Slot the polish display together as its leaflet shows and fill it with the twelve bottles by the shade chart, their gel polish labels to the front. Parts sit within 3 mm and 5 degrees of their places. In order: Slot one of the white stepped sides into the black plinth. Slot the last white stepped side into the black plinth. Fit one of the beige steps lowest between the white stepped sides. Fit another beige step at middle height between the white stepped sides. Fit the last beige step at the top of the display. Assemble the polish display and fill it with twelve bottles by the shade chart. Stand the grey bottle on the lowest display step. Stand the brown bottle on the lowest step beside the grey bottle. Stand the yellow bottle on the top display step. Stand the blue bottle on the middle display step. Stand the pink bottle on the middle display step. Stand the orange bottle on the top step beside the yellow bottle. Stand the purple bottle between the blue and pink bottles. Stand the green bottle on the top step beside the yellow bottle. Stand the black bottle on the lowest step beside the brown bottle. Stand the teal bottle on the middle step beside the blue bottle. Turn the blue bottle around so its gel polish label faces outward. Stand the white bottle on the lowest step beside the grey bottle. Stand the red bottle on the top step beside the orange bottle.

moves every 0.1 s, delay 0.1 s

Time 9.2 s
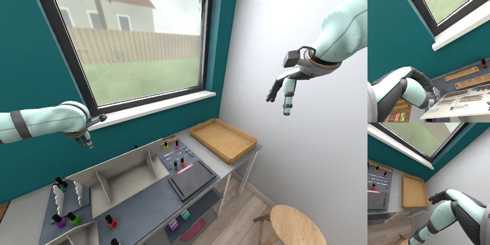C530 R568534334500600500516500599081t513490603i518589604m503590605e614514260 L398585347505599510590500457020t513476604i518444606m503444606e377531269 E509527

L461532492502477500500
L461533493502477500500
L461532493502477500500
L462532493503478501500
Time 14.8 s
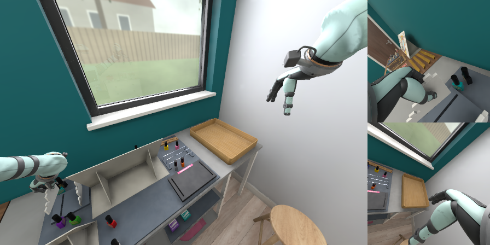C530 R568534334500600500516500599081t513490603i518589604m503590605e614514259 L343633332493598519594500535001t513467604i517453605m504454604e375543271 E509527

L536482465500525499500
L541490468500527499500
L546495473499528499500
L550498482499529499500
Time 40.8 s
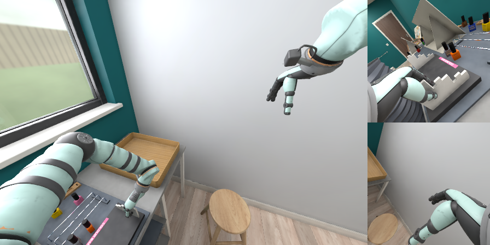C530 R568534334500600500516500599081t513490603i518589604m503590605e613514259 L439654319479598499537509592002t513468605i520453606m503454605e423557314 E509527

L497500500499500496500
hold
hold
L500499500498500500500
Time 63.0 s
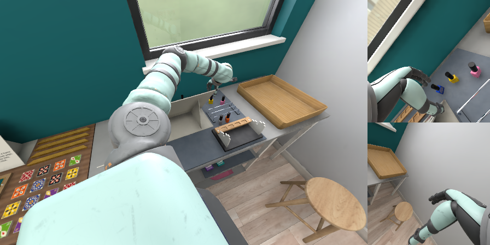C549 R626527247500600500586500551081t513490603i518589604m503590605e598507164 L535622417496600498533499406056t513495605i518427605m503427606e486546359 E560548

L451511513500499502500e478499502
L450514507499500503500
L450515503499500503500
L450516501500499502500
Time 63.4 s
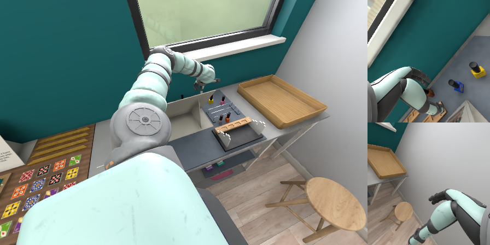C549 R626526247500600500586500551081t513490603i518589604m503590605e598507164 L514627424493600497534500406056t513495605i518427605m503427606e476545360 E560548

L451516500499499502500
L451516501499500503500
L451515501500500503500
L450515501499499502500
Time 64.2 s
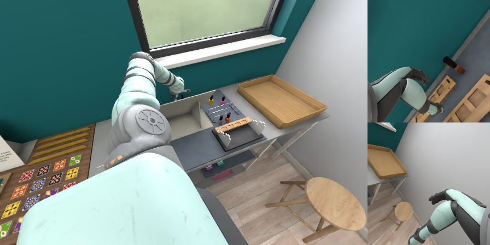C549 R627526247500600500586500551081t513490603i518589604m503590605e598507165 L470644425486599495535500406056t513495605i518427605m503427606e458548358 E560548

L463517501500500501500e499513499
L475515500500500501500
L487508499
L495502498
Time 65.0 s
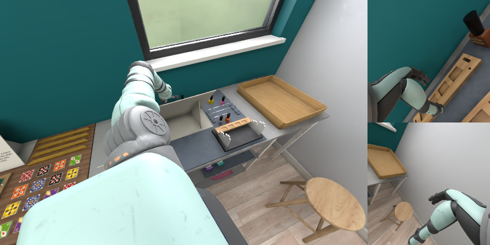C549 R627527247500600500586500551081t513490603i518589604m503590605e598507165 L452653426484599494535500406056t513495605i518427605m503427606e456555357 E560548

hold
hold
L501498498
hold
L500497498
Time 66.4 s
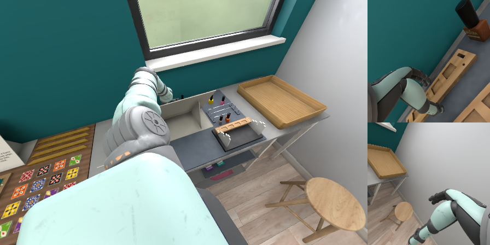C549 R627527248500600500586500551081t513490603i518589604m503590605e598507164 L453659426484599494536500407056t513495605i518427605m503427606e459561357 E560548

hold
L500498499
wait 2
Lt501493500i500506500m500505500
Lt502487500i500510500m500510500
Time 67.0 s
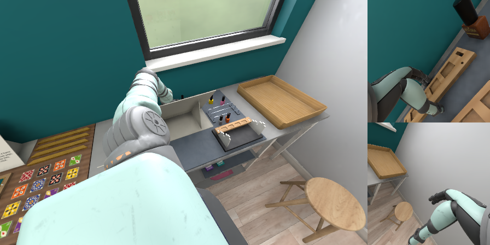C549 R627527247500600500586500551081t513490603i518589604m503590605e598507165 L452661426484599494536500407055t513495605i518427605m503427606e459562357 E560548

hold
Lt501492500
Lt501494500i500503500m501504499
Lt501491499i500505500m501505498
Lt501488499i500507500m501507498
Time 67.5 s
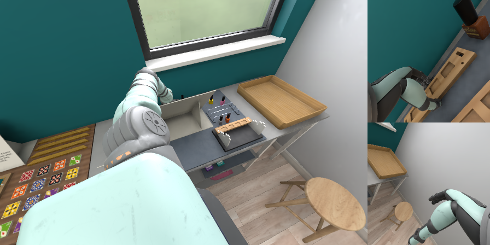C549 R627527247500600500586500551081t513490603i518589604m503590605e599507165 L452661426484599494536500407038t514485605i518435605m503435606e459562357 E560548

Lt501485497i500508499m500508497
Lt501482496i500509499m500509497
Li500510498m500510497
hold
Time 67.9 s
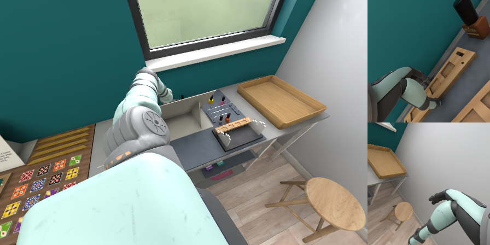C549 R627527247500600500586500551081t513490603i518589604m503590605e599507165 L452661426484599494536500407036t514485605i518436606m504436605e459562357 E560548

hold
L501485499
L502471498
L508460497
L516452497
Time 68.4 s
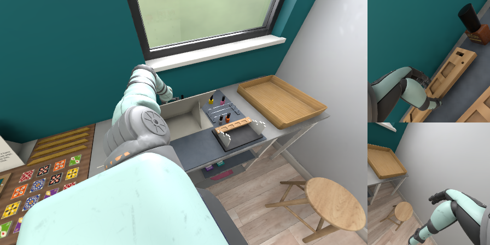C549 R627527247500600500586500551081t513490603i518589604m503590605e598507164 L453655426484599494536500407036t515485605i518436605m504436605e457556357 E560548

L526453497
L536459497
L543467498
L548474498
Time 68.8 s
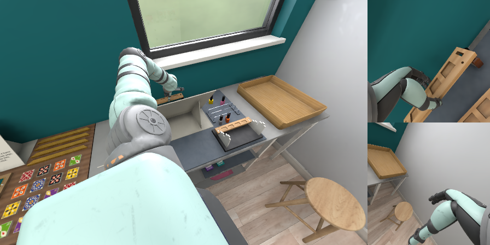C549 R627527247500600500586500551081t513490603i518589604m503590605e599507165 L464636425484599494536501407036t515485605i518436605m504436605e454543356 E560548

L551478497500503500500e518495503
L551479496500508500500
L551479496500516500500
L550479496500525500500
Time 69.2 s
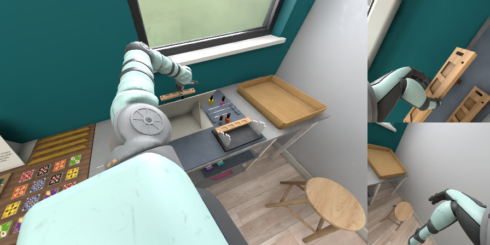C549 R627527247500600500586500551081t513490603i518589604m503590605e598507164 L486626425484599495531500405036t515485605i518436605m504436605e459540357 E560548

L550480496500530500500
L549481496500532500500
L547482495499534500500
L543483495499534500500
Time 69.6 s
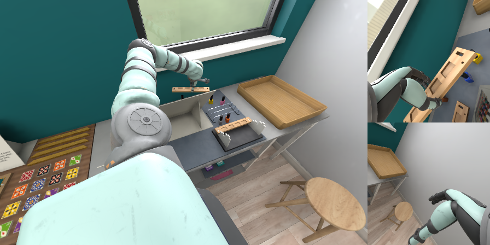C549 R627527247500600500586500551081t513490603i518589604m503590605e598507165 L511618424482598503482500402036t515485605i518436605m504436605e463539358 E560548

L541484492500534499500
L540486488500534499500
L537489483500534499500
L534491478500534499500e507498500
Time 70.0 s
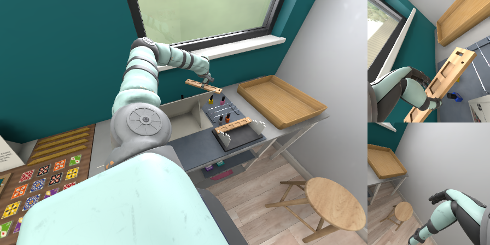C549 R627527247500600500586500551081t513490603i518589604m503590605e598507164 L527612421485598510440499420036t515485605i518436605m504436605e465538358 E560548

L530494473500534500500e506500501
L528497470500534500500
L524500467499534499500
L521501464499533499500
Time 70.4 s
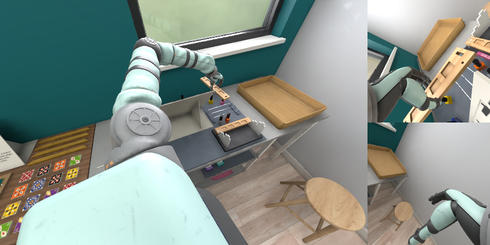C549 R627527247500600500586500551081t513490603i518589604m503590605e598507165 L542610411492598516408499460036t515485605i518436605m504436605e467539359 E560548

L518502463500533500500
L517503462500534500500
L518504461499534500500
L518504461499534500500
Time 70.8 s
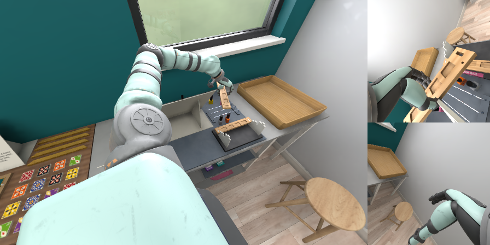C549 R627527248500600500586500551081t513490603i518589604m503590605e598507164 L553612394502598518401499517036t515485605i518436605m504437605e469545359 E560548

L519504459499534500500
L520506458499534500500e526515501
L520512458499534500500e529517499
L520519459499533500500e533522497
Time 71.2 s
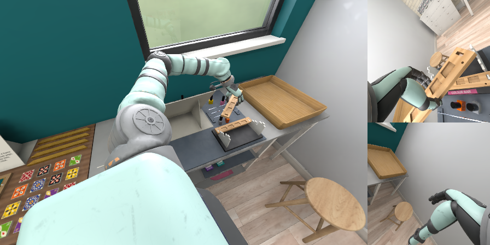C549 R627527247500600500586500551081t513490603i518589604m503590605e598507165 L562615376510598514423499564036t515485605i518436605m504437605e478552360 E560548

L517530465500531500500
L512539473500528501500
L507537484500519501500
L502529493500510500500e518527489
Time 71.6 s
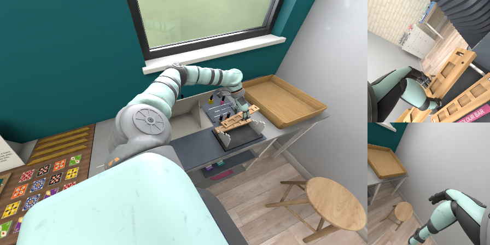C549 R626526247500600500586500551081t513490603i518589604m503590605e598507165 L568627363514599508455499589036t515485605i518436605m504437605e489561357 E560548

L499516497500505500500
L498506498
hold
hold
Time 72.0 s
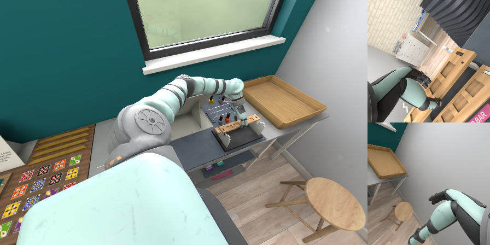C549 R626527247500600500586500551081t513490603i518589604m503590605e598507164 L569637362515599506465499594036t515485605i518436605m504437605e494569354 E560548

hold
hold
hold
hold
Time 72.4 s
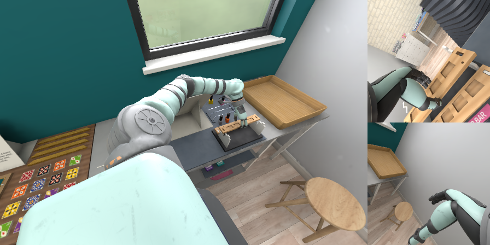C549 R627527247500600500586500551081t513490603i518589604m503590605e598507164 L569637362515599507464499593036t515485605i518436605m504437605e494569354 E560548

hold
L500501496501501500500
L502504493501502500500
L502504494
L500503497
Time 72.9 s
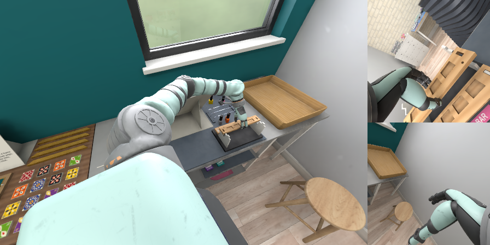C549 R627527247500600500586500551081t513490603i518589604m503590605e598507164 L570638360515599507466498594036t515485605i518436605m504437605e495570354 E560548

L499505499
L499506499
L499506499
L499505499
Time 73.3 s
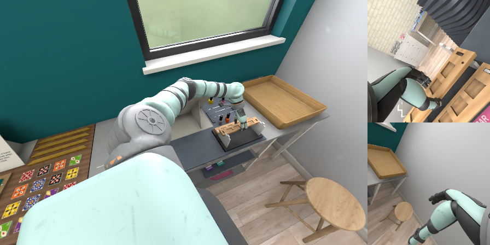C549 R627527247500600500586500551081t513490603i518589604m503590605e598507165 L570642360515599507466498594036t515485605i518436605m504437605e496572353 E560548

L499502499
L499500499
hold
L499499499
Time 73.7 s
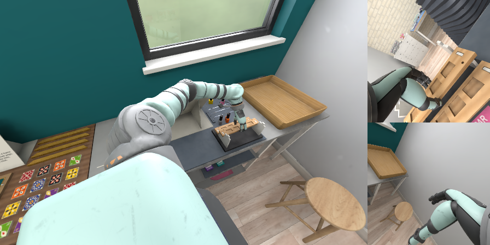C549 R627527247500600500586500551081t513490603i518589604m503590605e598507165 L570643360515599507466498594037t515486605i518436606m504436605e496573353 E560548

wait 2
Lt499498500i499500500m500500501
L499498500t500499500i500500501m500501500
Lt500501500i500499500m500499500
Lt500501500i500499500m500499500
Lt500502500i500498500m500498500
Lt500503500i500498500m500498500
Lt499507499i500494499m500493499
hold
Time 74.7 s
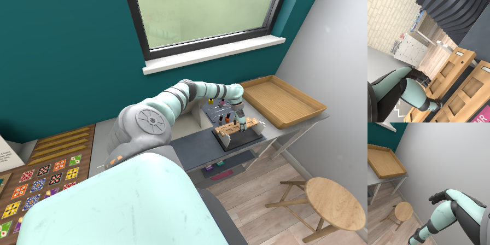C549 R627527247500600500586500551081t513490603i518589604m503590605e598507165 L570643360515599507466498594043t515488605i518433606m504433605e496573353 E560548

Lt498504500m500497500
L499496499t499502500i500498500m500499500
L499485499500498500500t499502500i500498500m500498500
L499473501500494500500m500498500
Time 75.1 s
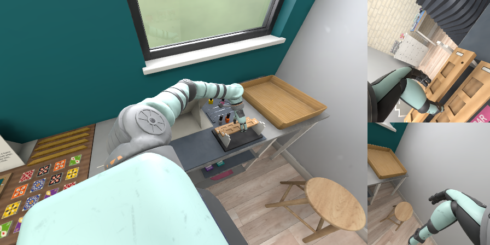C549 R627527247500600500586500551081t513490603i518589604m503590605e598507165 L570641360515599507465498594054t513494605i518427605m504428605e495571353 E560548

L495461507500488501500
L491455515499483501500e478470512
L485458524499480501500
L481466533499477501500
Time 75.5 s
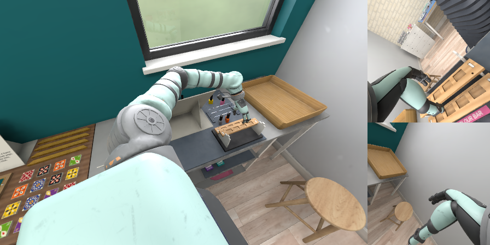C549 R626527247500600500586500551081t513490603i518589604m503590605e598507165 L567625365512599510447498585056t513495605i518427605m504426605e488562357 E560548

L478475539498475500500
L476482543498474500500
L475486545499473501500
L474488545499471501500
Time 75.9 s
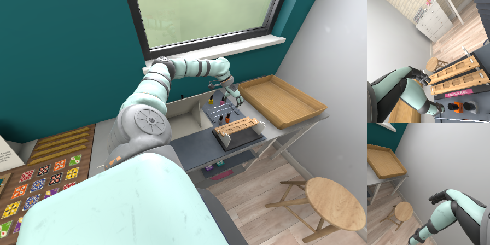C549 R627527247500600500586500551081t513490603i518589604m503590605e598507165 L557615384507599511419499558056t513495605i518427605m504426605e476554359 E560548

L472490543499470501500e484487500
L469491540499469500500
L464494536499468500500
L459499531499468500500
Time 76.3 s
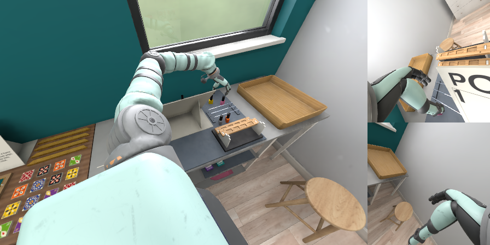C549 R627527247500600500586500551081t513490603i518589604m503590605e598507164 L544612402501599510401499515056t513495605i518427605m504426605e468549359 E560548

L454504524499468500500
L452507518499468500500
L451509512499468499500
L450511507499468499500
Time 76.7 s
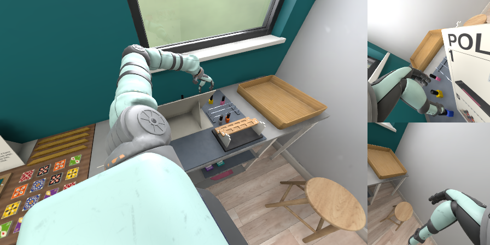C549 R627527247500600500586500551081t513490603i518589604m503590605e598507164 L521616413496600507409499460056t513495605i518427605m504426605e453541356 E560548

L449512505499468499500
L449513505499469499500
L450513505499469498500
L450513506499470498500
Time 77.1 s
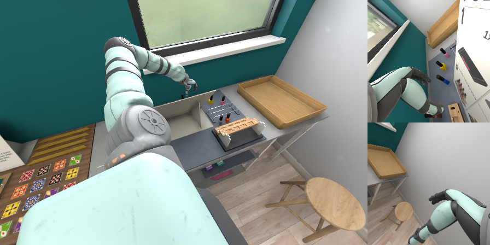C549 R627527248500600500586500551081t513490603i518589604m503590605e598507165 L501622416496600503433500426056t513495605i518427605m504426605e447536353 E560548

L449514506499471499500
L450516505499472499500
L453521505500473499500
L458528505501475499500
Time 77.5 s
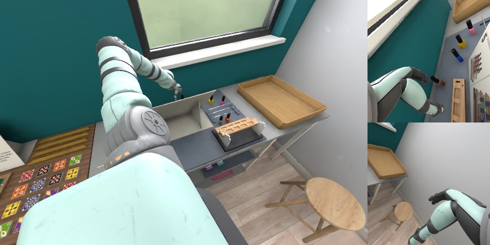C549 R627527248500600500586500551081t513490603i518589604m503590605e599507165 L476631418498600500476499403056t513495605i518427605m504426605e443535351 E560548

L466536504501477499500
L476541502500479499500e511529508
L486537501500483500500e514528509
L495528500501488500500
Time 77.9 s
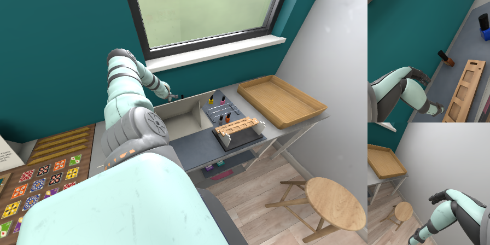C549 R627526247500600500586500551081t513490603i518589604m503590605e599507165 L465646419500600499504499400056t513495605i518426605m504426605e445543353 E560548

L499515499501494500500
hold
L500499499
hold
